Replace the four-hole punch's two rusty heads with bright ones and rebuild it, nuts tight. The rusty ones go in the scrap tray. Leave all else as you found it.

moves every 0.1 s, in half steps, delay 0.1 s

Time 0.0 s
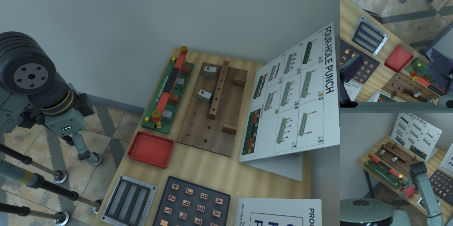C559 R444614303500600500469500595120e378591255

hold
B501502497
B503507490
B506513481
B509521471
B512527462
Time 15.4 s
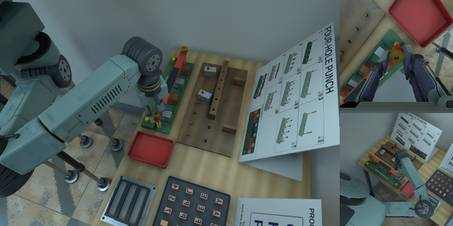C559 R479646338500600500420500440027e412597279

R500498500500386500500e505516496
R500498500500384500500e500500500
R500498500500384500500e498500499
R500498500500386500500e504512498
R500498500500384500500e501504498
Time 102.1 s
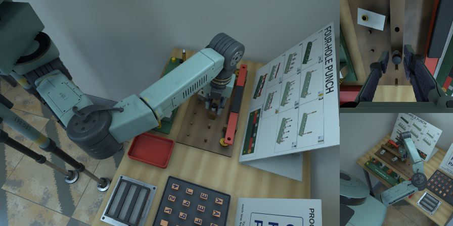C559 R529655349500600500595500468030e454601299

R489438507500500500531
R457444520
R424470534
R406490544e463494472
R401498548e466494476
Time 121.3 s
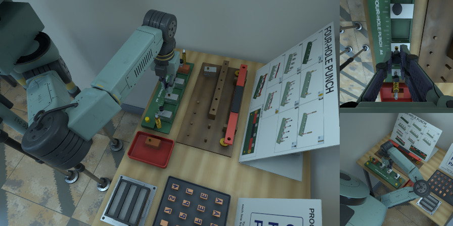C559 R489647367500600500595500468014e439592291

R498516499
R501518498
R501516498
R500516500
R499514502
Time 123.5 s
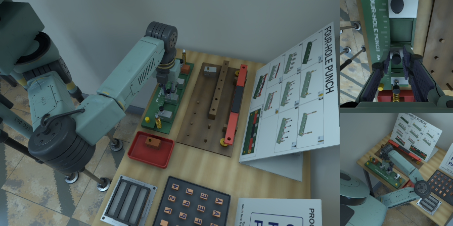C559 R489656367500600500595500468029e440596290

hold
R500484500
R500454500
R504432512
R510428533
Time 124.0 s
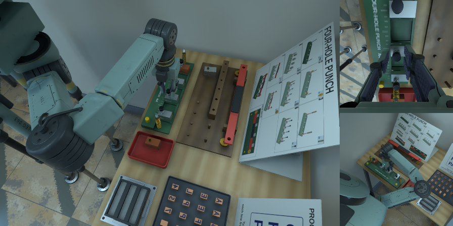C559 R489651367500600500595500468030e440594291

R520446558
R528472579
R532494591
R532500591e577506573
R533500594e579522574
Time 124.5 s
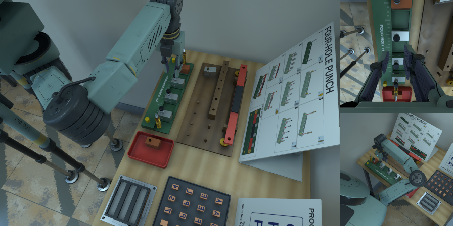C559 R495640385500600500595500468030e456587307

R533502594e571518578
R526512578e551508565
R517526551e533510542
R508528524
R503516507
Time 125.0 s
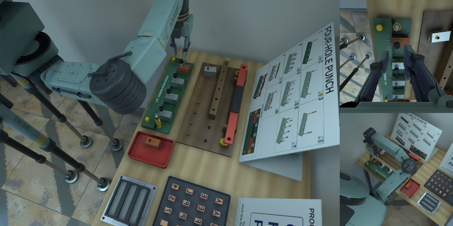C559 R501643404500600500595500469030e467590321

R500504500
hold
hold
R500524500
R502546501500502500500
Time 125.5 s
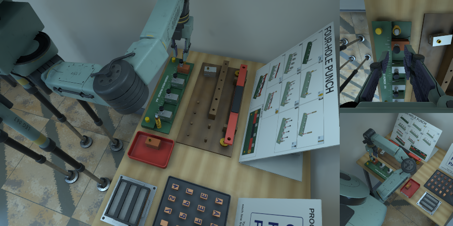C559 R502645404500600500595500468030e468591321

R502554501
R500546500
R498526499
hold
R500500500
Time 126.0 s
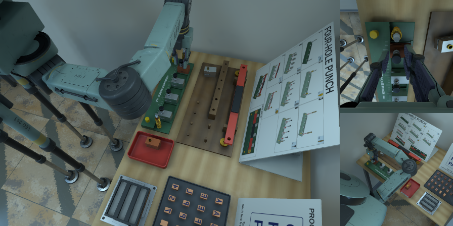C559 R502656405500600500595500468030e469595320

hold
R500500500500500500470
R500500500
hold
hold
hold
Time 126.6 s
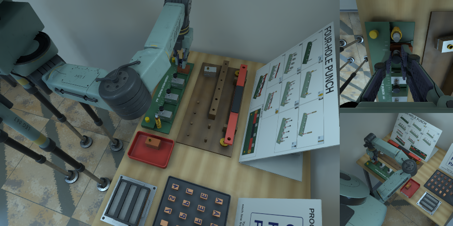C559 R502656405500600500595500468015e469596320

hold
hold
hold
R500496500
R500482500
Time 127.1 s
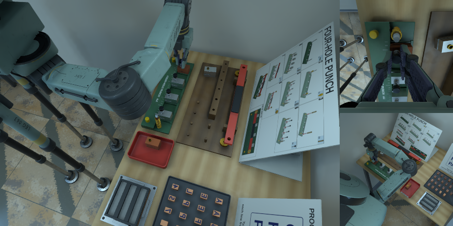C559 R502656405500600500595500468014e469596320

R500464500
R500448500
R502436497
R508426484
R517426466
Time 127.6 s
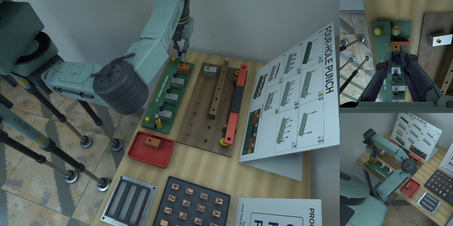C559 R502641403500600500595500468014e467589320

R530450438499500502500
R539480416
R546498406
R546500406
R546500406
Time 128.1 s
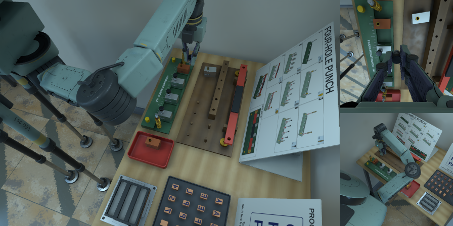C559 R511634385499600500595501468014e462589313

R543500406
R544502405
R544502405
R544504407
R541512412
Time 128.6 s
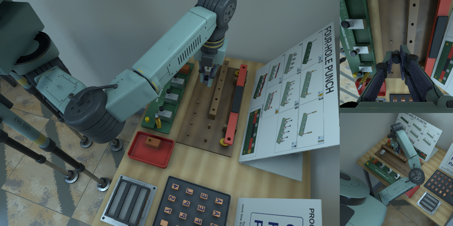C559 R524635358499600501595501468014e455593303

R530534438
R516554463
R508560484498498499500
R503554495
R499532502
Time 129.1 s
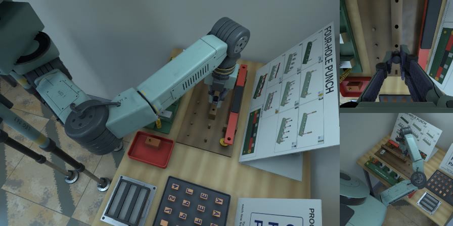C559 R529646348499600500595501468014e454598300

hold
hold
hold
hold
R500510500
R500518500
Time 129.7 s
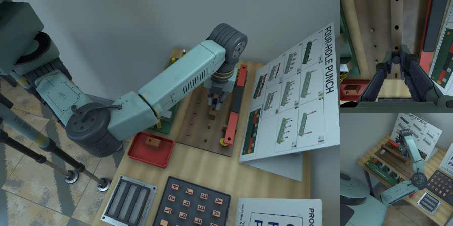C559 R529649348500600500595500468014e454600299

R500524500
R500520500
R500512500
hold
hold
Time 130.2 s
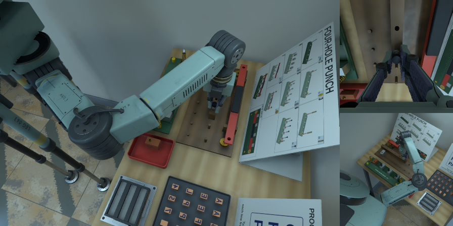C559 R529653348500600500595500468014e454602299

hold
R502506501
R502512501
hold
hold
hold
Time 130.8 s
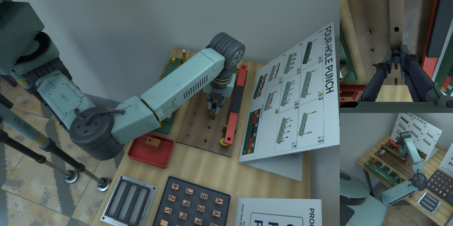C559 R529655349500600500595500468014e454603299

R498500499500500500516
hold
R500500500
hold
hold
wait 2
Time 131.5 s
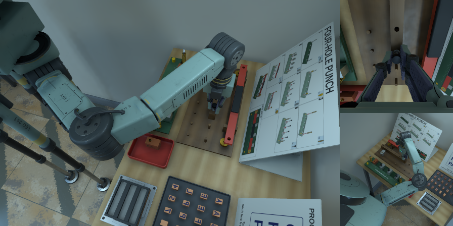C559 R529655349500600500595500468017e454603299

hold
hold
hold
R500480500
R500446500
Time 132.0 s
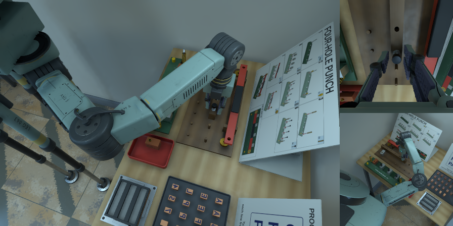C559 R529655349500600500595500468030e454603299

R493426519500500500531
R478434550
R467460578
R459482595500500500500
R455496601
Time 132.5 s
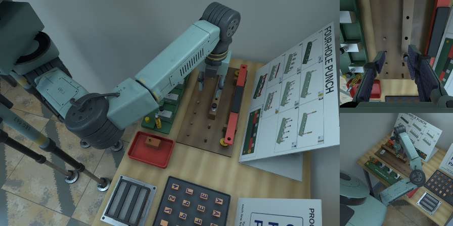C559 R524640360500600500595500468049e455595302

R455500601
R457502601
R456500603e533496542
R455500604
R456500600
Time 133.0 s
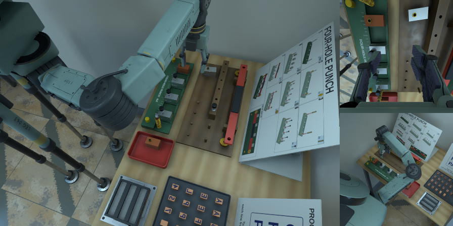C559 R511640387500600499595500468061e462592311

R461510587
R473526561
R487530532
hold
hold
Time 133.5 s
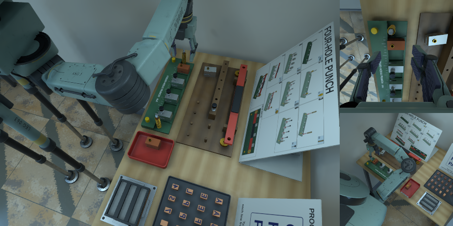C559 R504645404500600499595500468061e469592321

hold
hold
R500524500
R500548500
R500558500
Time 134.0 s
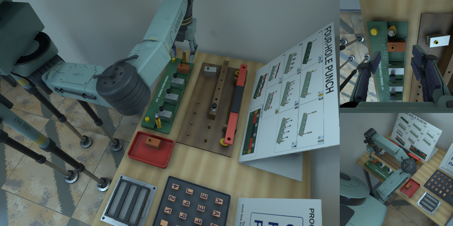C559 R504650404500600500595500468061e469594321

R500550500
R500546500
R500542500
R500526500
R500508500
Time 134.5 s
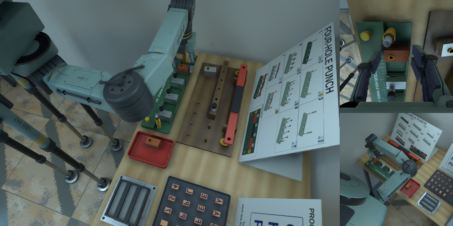C559 R504661404500600500595500468061e470599320

hold
hold
R500500500500500500469
hold
hold
hold
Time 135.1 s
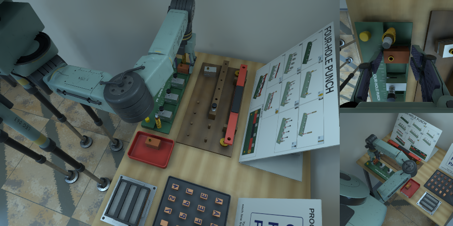C559 R504661404500600500595500468054e470599320

hold
hold
hold
hold
R500488500
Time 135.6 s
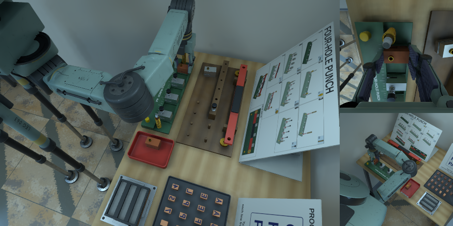C559 R504661404500600500595500468047e470599320

R500470500
R500442500
R500416500
R498406492
R492406476
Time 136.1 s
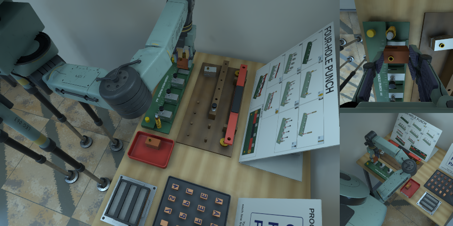C559 R504650404500600500595500468047e469594321

R482428450
R473460424
R467488406
R463498398
R463500398
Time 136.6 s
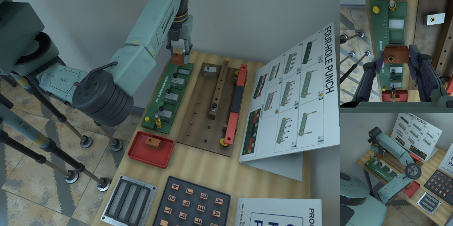C559 R499635389501600500595500468047e458588309

R463500398
R463500398
R463500398
R464500399e406500447
R464500397e398496452
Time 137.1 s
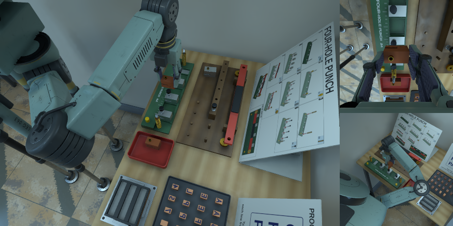C559 R489635362500600500595500468047e438593290

R463498401
R463500401e401506466
R464500399e397494475
R463498398e399496481
R464500399e399488491
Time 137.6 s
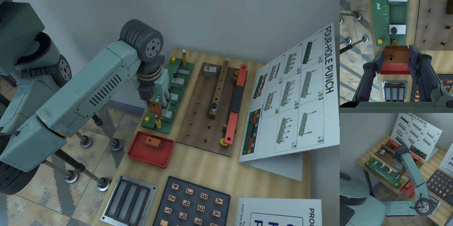C559 R480635335500600500595500468047e411594279

R464506399e406496495
R470526417e431518494
R480558445
R491576473
R498570492
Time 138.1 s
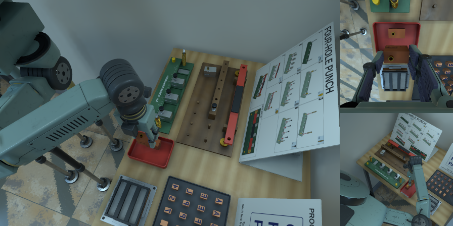C559 R472641313500600501595500468047e391597277

R500548500
hold
R500502500
hold
hold
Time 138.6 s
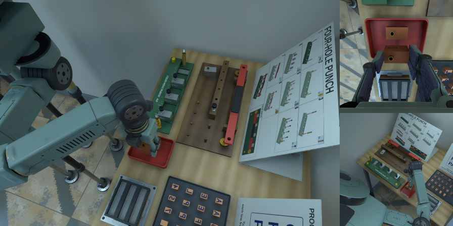C559 R472652312500600500595500468047e390603276

R501516498
R499532497
R498538499
R500534500
R500528500
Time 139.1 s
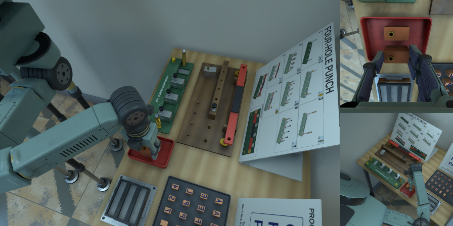C559 R472658311500600500595500468047e389605275

R500520500
R500510500
R500502500
hold
hold
R500502500500500500510
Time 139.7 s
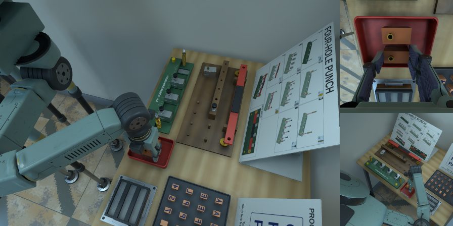C559 R472662311500600500595500468047e389608275

R500502500500500500507
hold
hold
R500480500
R500446500
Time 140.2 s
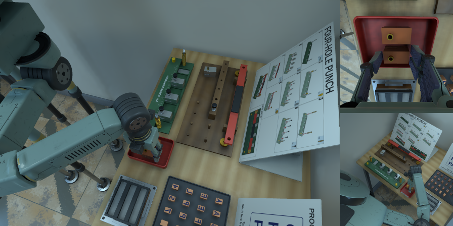C559 R472662311500600500595500468054e389608275

R502416504500500500484
R505402510
R521416530500512500500
R541450559500530500500
R557478581500542500500
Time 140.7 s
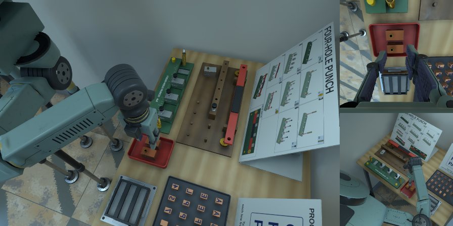C559 R475642315501600500593499462038e392597277

R563494587500544500500
R565498591500544500500
R564502590501542498500e603492525
R562500589501542498500e601500528
R563500587501542498500e602506534
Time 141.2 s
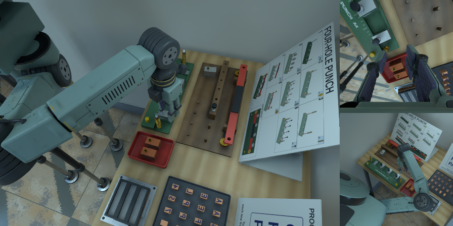C559 R491640339500600500571500429038e417587283

R562500589501542498500e599508542
R560502588501542498500e592502549
R564500590501542498500e587490560
R565500588501542498500e589506561
R562500589501542498500e584510565
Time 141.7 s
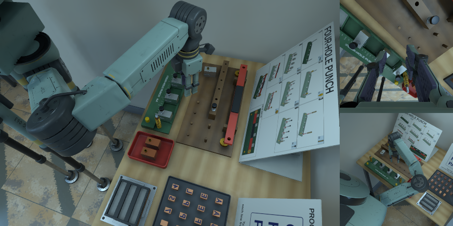C559 R508640363500600500539500408038e443587296

R561502586501542498500e575500572
R564500590501542498500e569492582
R562500589501542498500e561492583
R561502586501542498500e557496586
R558508580499542497500e552504583
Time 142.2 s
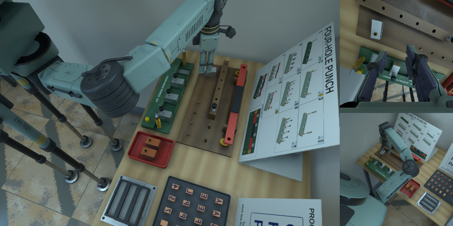C559 R524640387499600500500500400038e464587317

R546524565499534497500e539510565
R525542535
R510540511
R504522500501500498500
hold
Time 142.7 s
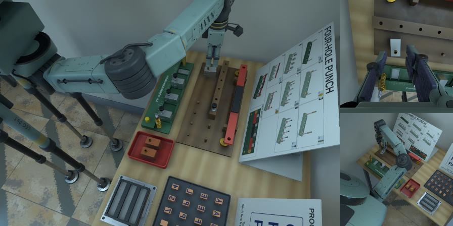C559 R532648398500600500481500402038e472590331

R500500500
hold
R500512500
R502530501
R502542501500498500500
R502544501
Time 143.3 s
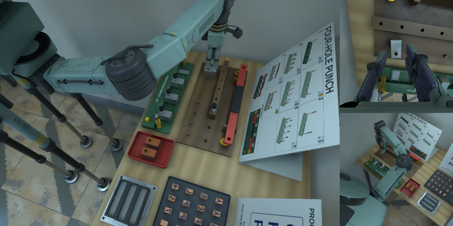C559 R532650398500600500481500402038e473591330

R502540501
R500538500
R500530500
R500514500
hold
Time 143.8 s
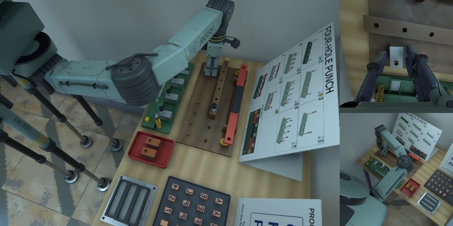C559 R533661399500600500482500402038e474596330

hold
hold
R500500500500500500470
hold
hold
hold
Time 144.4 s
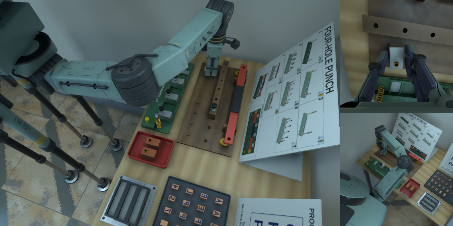C559 R533661399500600500482500402030e474596330

hold
hold
hold
hold
R500494500
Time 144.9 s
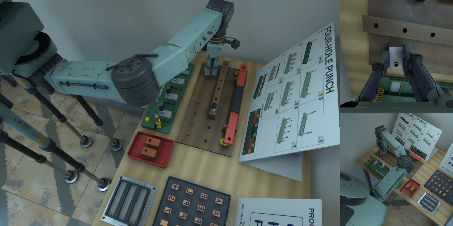C559 R533661399500600500482500402025e474596330

R500466500
R500430500
R500406500
R494398501
R471412505500504500500
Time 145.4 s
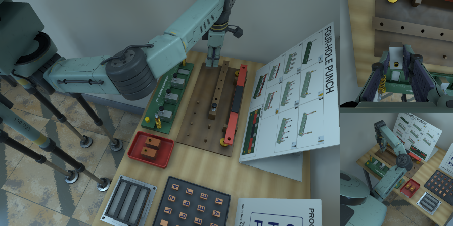C559 R533646398501600500482500402025e473591330

R440432512500510500500e485484483
R417462516500514500500e485496471
R404490517501516503500
R407518517501514503500e487508468
R420540513499512502500e499534471
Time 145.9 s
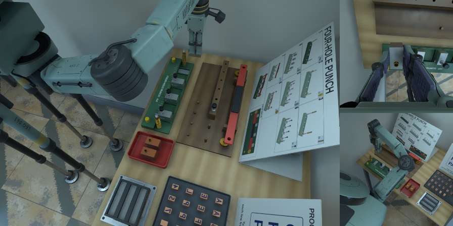C559 R514635402501600500472500404025e468585326

R451566509501508503500e508546479
R481584504
R494580501
R499560502
R500532500
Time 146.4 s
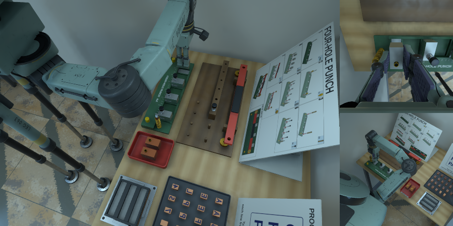C559 R505653403500600500468500405025e469594321

R500510500
hold
hold
R498506499
R498514499
R498516499
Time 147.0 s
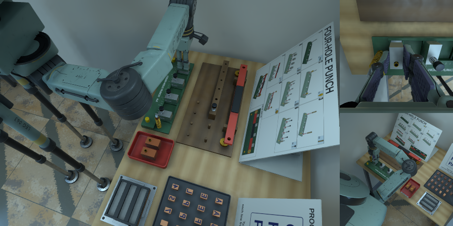C559 R505656404500600500468500405025e470596320

R499514502
R499512502
R500512500
R498508499
hold
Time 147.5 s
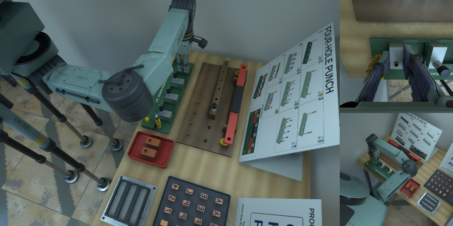C559 R505660404500600500468500405025e470598320

hold
R500504500500500500510
R500504500500500500505
hold
R500500500
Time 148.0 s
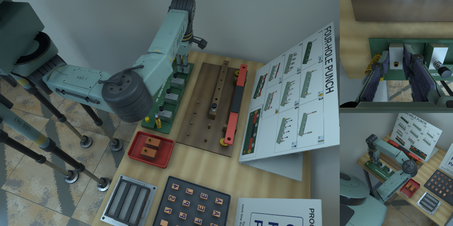C559 R505661403501600500468500405029e470598320

R500480500
R500448500
R500422496
R506408487500498500500
R515422465499478502500
